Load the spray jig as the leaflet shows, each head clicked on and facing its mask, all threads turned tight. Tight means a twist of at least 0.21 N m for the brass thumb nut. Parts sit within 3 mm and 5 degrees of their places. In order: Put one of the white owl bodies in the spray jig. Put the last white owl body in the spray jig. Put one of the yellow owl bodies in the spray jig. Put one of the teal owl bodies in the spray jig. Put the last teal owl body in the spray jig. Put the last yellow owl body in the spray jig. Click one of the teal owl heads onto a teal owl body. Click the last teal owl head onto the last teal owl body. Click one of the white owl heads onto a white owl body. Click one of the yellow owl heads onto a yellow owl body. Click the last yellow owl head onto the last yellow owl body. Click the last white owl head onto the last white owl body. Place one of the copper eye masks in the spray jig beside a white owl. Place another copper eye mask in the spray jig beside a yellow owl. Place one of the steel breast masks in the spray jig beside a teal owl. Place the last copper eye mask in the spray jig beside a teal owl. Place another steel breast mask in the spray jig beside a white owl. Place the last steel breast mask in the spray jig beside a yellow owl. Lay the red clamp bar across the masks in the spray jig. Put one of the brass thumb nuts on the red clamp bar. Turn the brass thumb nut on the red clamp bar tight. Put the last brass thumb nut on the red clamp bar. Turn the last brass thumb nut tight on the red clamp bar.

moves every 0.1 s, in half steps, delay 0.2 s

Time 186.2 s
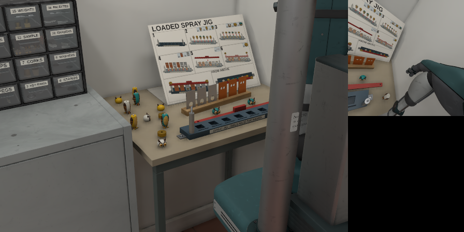C525 R595581558499600500522500598096t515488623i521606624m504606625e574514444

hold
R500498500
R500490500e500490500
R500480500e500480500
R500470500e500468500
R500464500e500462500
R500454500e500458500
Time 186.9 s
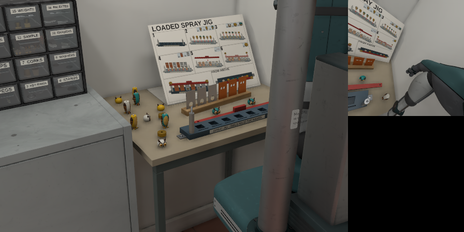C525 R595578558499600500522500598096t515488623i521606624m504606625e574511444

R500446500e501458498
R500448500e501458498
R500454500e500458500
R500458500e500458500
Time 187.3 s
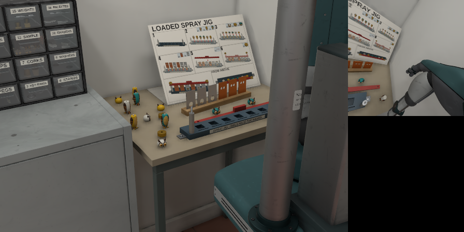C525 R595568558499600500522500598096t515488623i521606624m504606625e574502443

R500462500e500458500
R500460500e500458500
R500460500e500458500
R500456500e500458500
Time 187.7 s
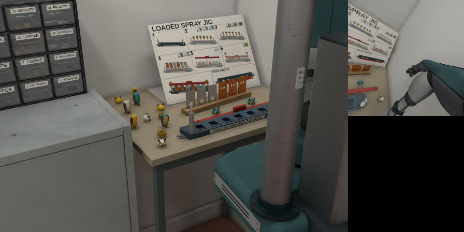C525 R594560558499600500522500598096t515488623i521606624m504606625e574493443

R500458500e500458500
R500460500e500458500
R500458500e500458500
R500458500e500458500
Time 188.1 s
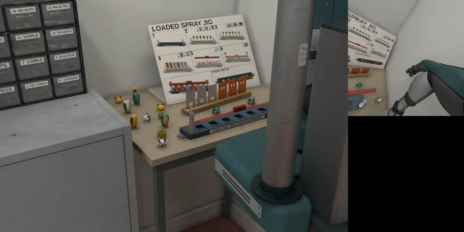C525 R594551558499600500522500598096t515488623i521606624m504606625e574485443

R500460500e500458500
R500458500e500458500
R500456500e500458500
R500458500e500458500
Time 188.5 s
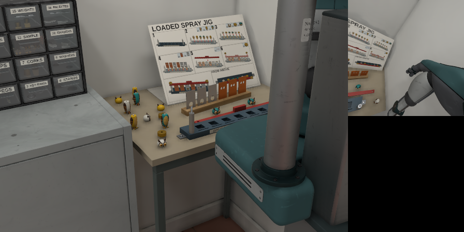C525 R594542558499600500522500598096t515488623i521606624m504606625e574476443

R500460500e500458500
R500458500e500458500
R500456500e500458500
R500458500e500458500
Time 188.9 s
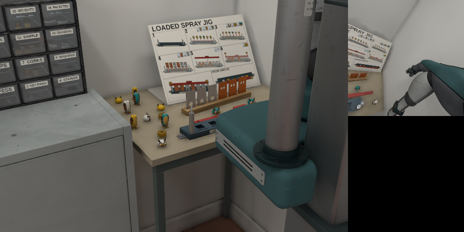C525 R594533558499600500522500598096t515488623i521606624m504606625e574467443

R500460500e500458500
R500460500e500458500
R500462500e500458500
R500468500e501458503
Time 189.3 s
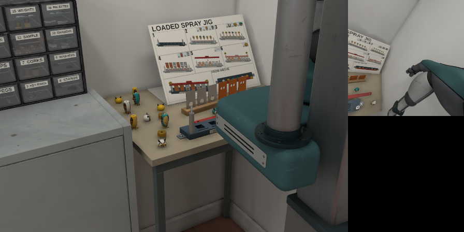C525 R594525558499600500522500598096t515488623i521606624m504606625e574458443

R500476500e501466503
R500486500e500480500
hold
hold
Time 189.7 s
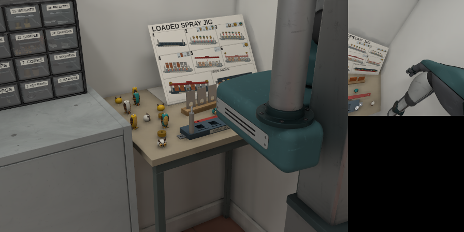C525 R594519558499600500522500598096t515488623i521606624m504606625e574452444

hold
hold
R486512492497498501500
R469528482496494500500
R443550470491488500500
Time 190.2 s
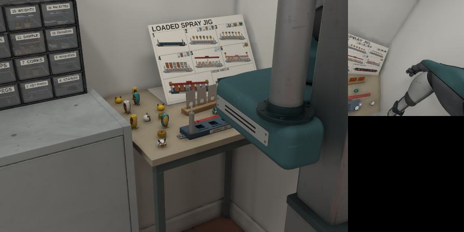C525 R594518558499600500522500598096t515488623i521606624m504606625e573451443

R423564461488484501500
R413576455486480502500
R407578452486478502500
R406580451487478501500
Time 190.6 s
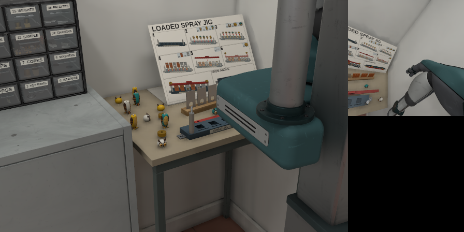C525 R582530551499600493513507599096t515488623i521606624m504606625e572451441

R406580451487476501500
R403580453485476500500
R403578453485474500500
R401580452485474500500
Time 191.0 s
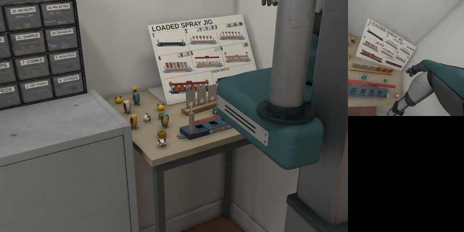C525 R564547540501599484496516599096t515488623i521606624m504606625e571451442

R399580451486472498500
R399580451486472498500
R400580449486472498500
R400582449488470497500
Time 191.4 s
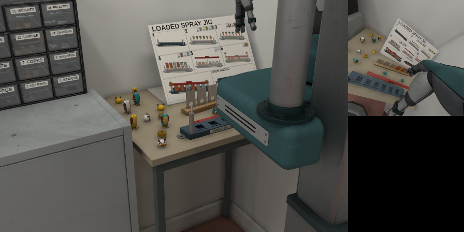C525 R545563530507596474477527594096t515488623i521606624m504606625e567452450

R400582449488470497500
R400578449487470494500
R407572452489472495500
R426558460491478496500
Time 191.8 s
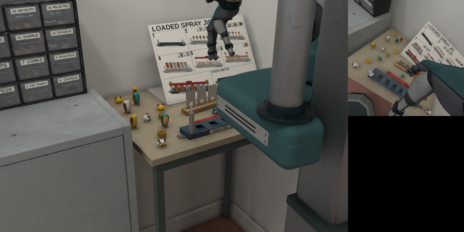C525 R527580520516593467459536584096t515488623i521606624m504606625e558456461

R448538475495486498500
R472520485
hold
hold
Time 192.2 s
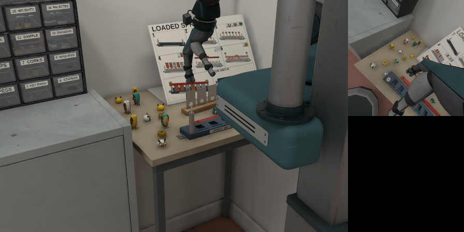C525 R514590513524590465449543575096t515488623i521606624m504606625e549461467

hold
hold
hold
Rt505503501i500503499
Rt534524501i501513494m500508499
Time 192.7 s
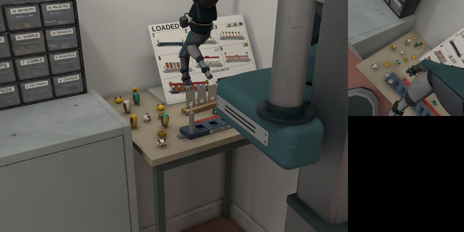C525 R514591513524591465449542575096t515488623i521606624m504606625e549461467

Rt557554489i503522488m500522494
Rt553580469i505532477m500535486
Rt517589453i504526479m500532484
Rt486568460i503515486m500522486
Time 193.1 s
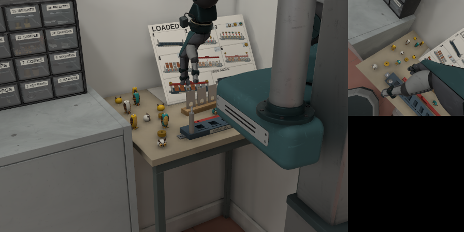C525 R513591513524591465449542575077t571535615i524626614m504628620e549461467

Rm500513489
Rt491512491i500500499
Rt496503499i499485509m501493505
Rt501498503i498462510m501467516
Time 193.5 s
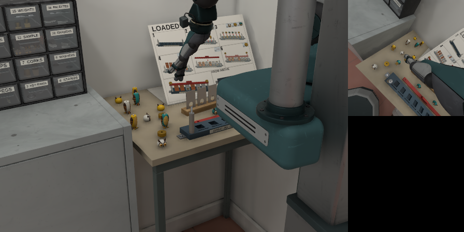C525 R513591513524591465449542575029t560601575i526638603m504652604e549461467

Rt502496504i497450503m501445512
Rt502496504i498461494m500449501
Rt503497501m500467494
Rt503498500i500493496m500487496
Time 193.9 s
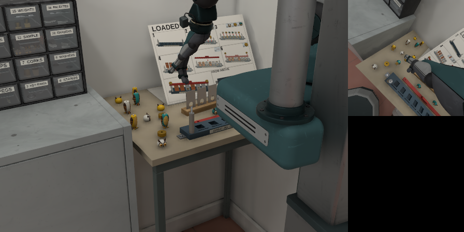C525 R514591513524591465449542575000t562598579i523589610m505600618e549461467

Rt502498500i500496497m500493496
Rt501499501
Ri500493494m500491493
Rt499500500i500493495m500492495
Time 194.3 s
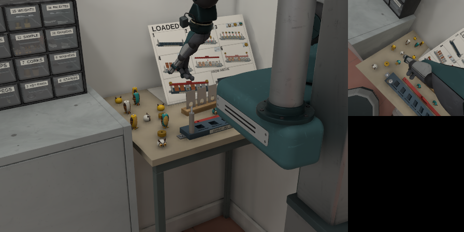C525 R513591513524591465449542575000t564596579i523581605m505585611e549461467

Rt497501500i500493496m500492495
Rt497502499i500494497m500493497
Rt495502499i500494497m500493496
Rt502499500i500497500m500497500
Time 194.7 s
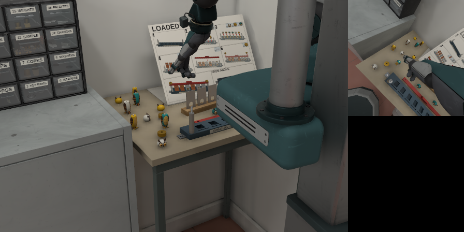C525 R514591513524591465449542575000t562597579i523572600m505575605e549461467

hold
hold
Rt505492504
Rt502494503
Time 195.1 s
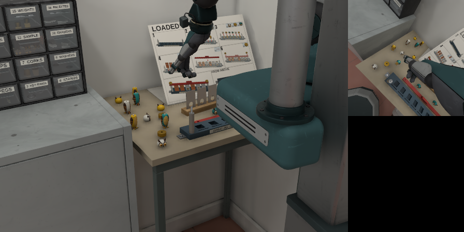C525 R514591513524591465449542575000t563596579i523569599m505572605e549461467

Rt506492503
Rt521480505
Rt521480505
Rt519477505
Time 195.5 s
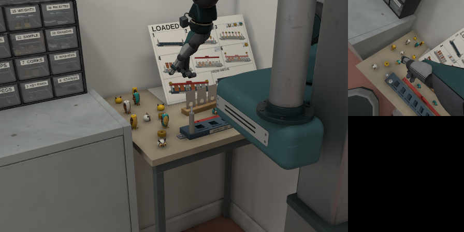C525 R514591513524591465449542575000t572586584i523569599m505572605e549461467

Rt510479505
Rt505482506
Rt504483505
Rt506484502
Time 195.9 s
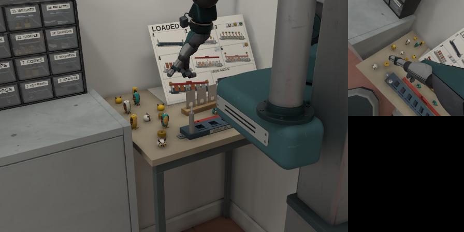C525 R513591513524591465449542575000t591559591i523569599m505572605e549461467

Rt506483501
Rt503482502
Rt500481504 B501500499
Rt499479504 B510500489
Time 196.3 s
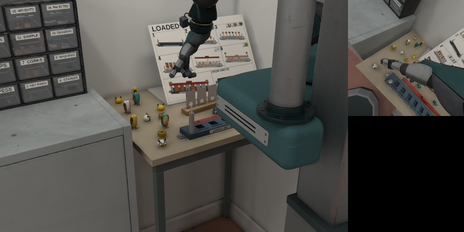C525 R513591513524591465449542575016t596539594i523569599m505572605e549461467

Rt499479502 B525499472
R499502506t497479502 B540498454
Rt495480502 B547498445
Rt494480501 B547498447
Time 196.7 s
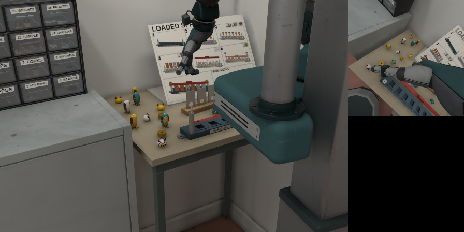C525 R517590525521591464455542579041t595515598i523569599m505572605e550461477

Rt494483501 B537498457
Rt495489501 B522499474
Rt494494503
Rt491496506
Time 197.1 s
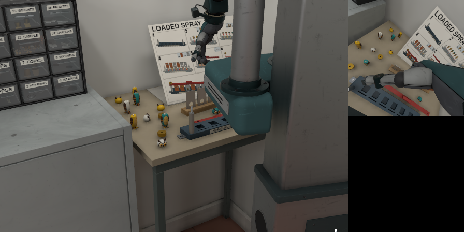C525 R526591548516590461465543583062t588494600i523569599m505572605e552461495

R500498496t488497508
Rt488497507
Rt489498506
Rt488498506
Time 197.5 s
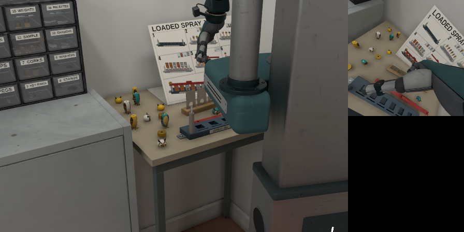C525 R526591547516591461465542583066t575489608i523569599m505572605e552461495

Rt487498506
Rt487499505
Rt488499505
Rt487499504
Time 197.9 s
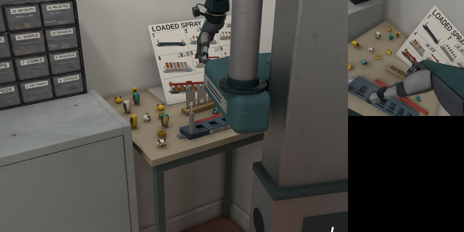C525 R526591547516591461465542583069t560487615i523569599m505572605e552461495

R504500500500496500500t486499504
R520504504500484496500t487500503
R540506509500470491500t487500503
R560510513499454487500t487501502
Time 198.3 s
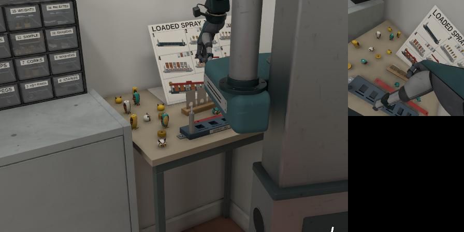C525 R528591547519590462461543582070t544486620i523569599m505572605e552461495

R576512516498442484500t486501502
R582514517498436484500t485501501
R584516518496434485500t484501501
R585516516495436487500
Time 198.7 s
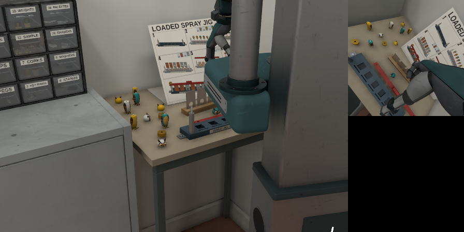C525 R542593550541587473438548562068t527487623i523569599m505572605e556462499

R587514517495436487500
R589514517496436489500
R589514516495436491500
R589514516493436490500
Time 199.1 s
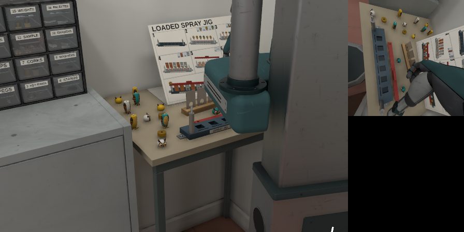C525 R560596555557582493422556527068t515488623i523569599m505572605e561464504

R589512516492438492500
R589512516492438494500
R590514514494438495500
R590514514493440497500
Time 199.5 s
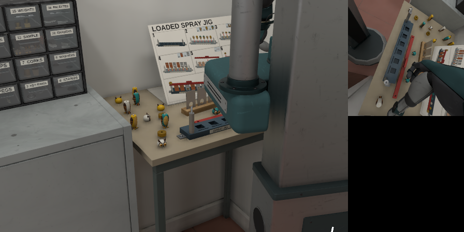C525 R579599559559579516422561488068t515488623i523569599m505572605e569467508

R586512514494444499500
R570508514496454500500
R551506509496466500500
R526502505498482499500
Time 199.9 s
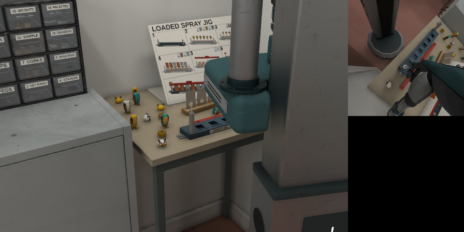C525 R596601562550580534434561456068t515488623i523569599m505572605e577469511

R508502501500494500500
hold
hold
Rt499509501
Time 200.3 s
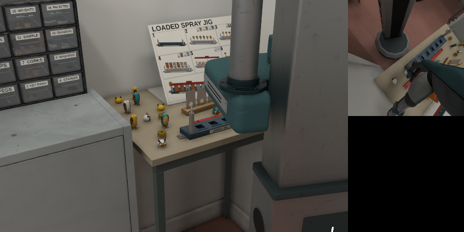C525 R599602563547580537437560450068t515488623i523569599m505572605e579470511

Rt498515502
Rt498528503
Rt499526502
Rt501524500
Rt502516498
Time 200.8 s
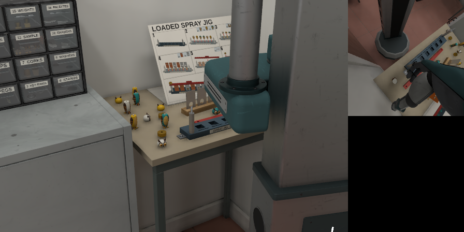C525 R599602563547580537437560451043t513512626i523569599m505572605e579470511

Rt501510498
hold
Rt500502500
hold
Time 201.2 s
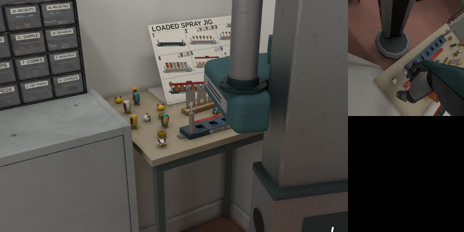C525 R599602563547580537437560451027t515529624i523569599m505572605e579470511

hold
R501508503500526500500
R503520503500552500500
R503528503500570500500
R505530504500576500500
R506528505500580500500
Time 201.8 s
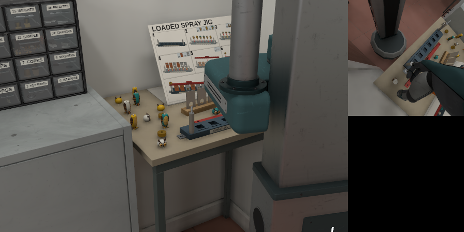C525 R599605563555580525427560467026t515529625i523569599m505572605e580473515

R508530506500580500500
R508530506500580500500
R509528504500580500500
R511526505500578500500
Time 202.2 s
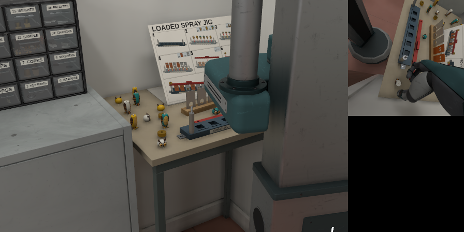C525 R601611563559580491421560512026t515529625i523569599m505572605e582479520

R511528505501578498500
R512526503503574499500
R510522502503562499500
R506514501500538500500
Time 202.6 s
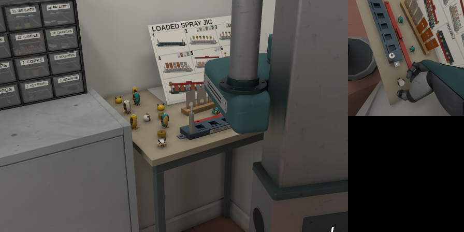C525 R603617563545580460440560552026t515529625i523569599m505572605e586485524

hold
R500500500500502500500
hold
R500502500
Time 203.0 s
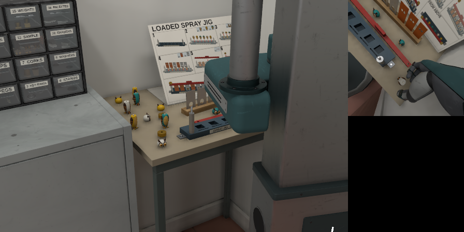C525 R603619562535580451454560565026t515529625i523569599m505572605e588486525

R500512500
R500524500500498500500
R501532498
R501534498
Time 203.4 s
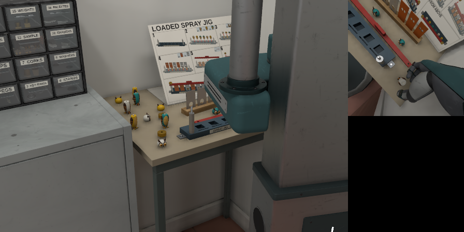C525 R603621562535580451453560565026t515529625i523569599m505572605e588488526

R502530496
R502522496
R502512496
hold
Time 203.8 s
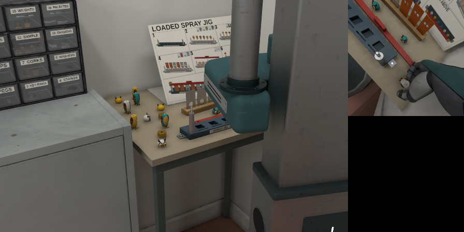C525 R604628562535580451453560564026t515529625i523569599m505572605e589492528

R500500500
hold
Rt500504500
Rt500510498
hold
Rt501510497
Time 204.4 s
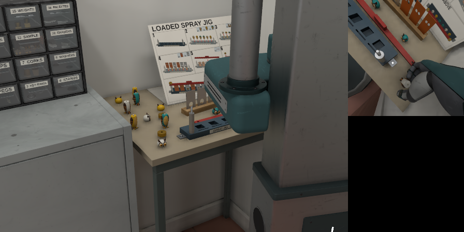C525 R604628562535580451453560565025t515531625i523569599m505572605e589492528

Rt502509497
Rt502509497
Rt502509497
hold
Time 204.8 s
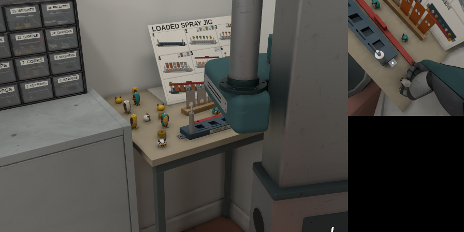C525 R604628562535580451453560565016t516540622i523570599m505572605e589492528

Rt501509497
Rt501508497
hold
hold
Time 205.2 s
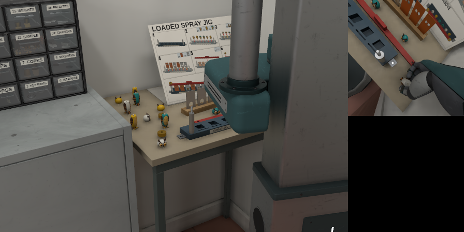C525 R604628562535580451453560565015t516541622i523570599m505572605e589492528

R500482500
R496462498502504501500
R482448492503522499500
R463446484504542500500
R451440478504558500500
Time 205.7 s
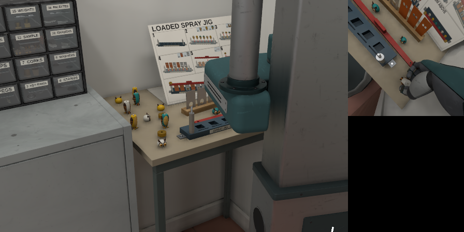C525 R602622561533580450457560568015t516542622i523571599m505572605e587487525

R444436473506568501500
R440434471505570502500
R441436470507570503500
R441436470506570505500
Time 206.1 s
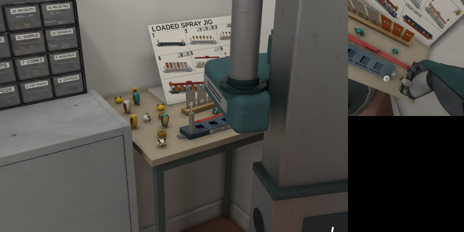C525 R592610556511583445487556582015t516542622i523571599m505572605e583477518

R439438469506570505500
R439442469506570507500t502507497
R439454469506566507500
R443488470506560507500
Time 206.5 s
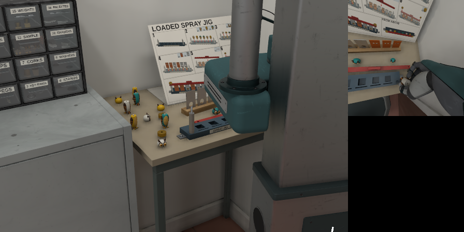C525 R578597550482585451527552581015t516542622i523571599m505572605e576465505

R449526473505554509500t501507497
R457564479503546508500t500507497
R462590481504538506500
R466600483504532506500
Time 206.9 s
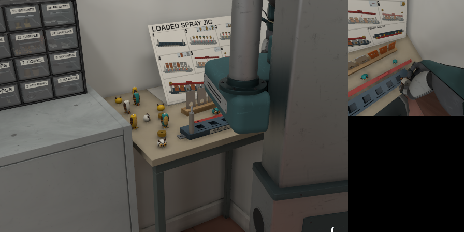C525 R565600544458585469557551564015t517542622i523571599m505572605e571462500

R469596482504530506500
R473576486504524506500
R483552490503516503500
R492526494
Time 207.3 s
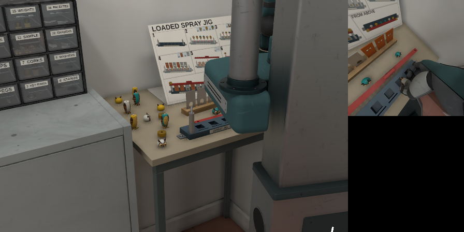C525 R558619541449584480567553552015t516542622i523571599m505572605e568473516

R499508497502504501500
hold
R500500500500500500500
R500500500
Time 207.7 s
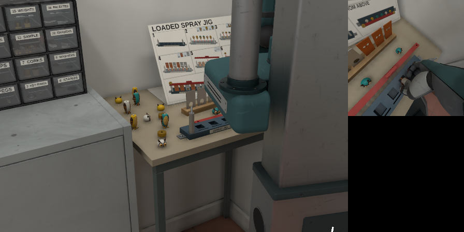C525 R557622541448584484569553550015t516542622i523571599m505572605e567476519

R502502501498502499500
R504504500
R504508500498502499500
R502508501
